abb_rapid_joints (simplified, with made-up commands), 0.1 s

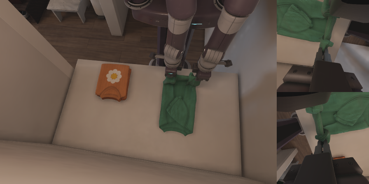R joints -35 53 -2 129 62 1 -116, 307 -11 142, -2 1 -100, 100 -1 -2, 8. L joints -14 13 61 100 3 7 -80, 313 125 144, -1 0 -100, -100 1 1, 8. Torso joints 842. Base. Camera 686 -37 916, -32 -14 -94, -16 98 -9
T_ROB_R: MoveAbsJ [-35.1,52.8,-2.2,129.5,61.7,0.9,-115.9], v10, fine, tool0;
T_ROB_R: g_MoveTo 8.0;
T_ROB_L: MoveAbsJ [-13.9,12.5,61.1,99.6,3.1,7.4,-79.5], v10, fine, tool0;
T_ROB_L: g_MoveTo 7.7;
Set_torso [841.9];
Set_base [0.0,0.0,0.0];

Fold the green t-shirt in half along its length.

T_ROB_R: MoveAbsJ [-33.2,57.0,-9.4,130.9,49.8,2.1,-105.6], v300, fine, tool0;
T_ROB_R: g_MoveTo 7.1;
T_ROB_L: MoveAbsJ [-13.2,14.4,58.8,97.0,1.8,11.2,-79.6], v150, fine, tool0;
T_ROB_L: g_MoveTo 6.9;
Set_torso [836.4];
Set_base [-0.1,-0.2,0.0];
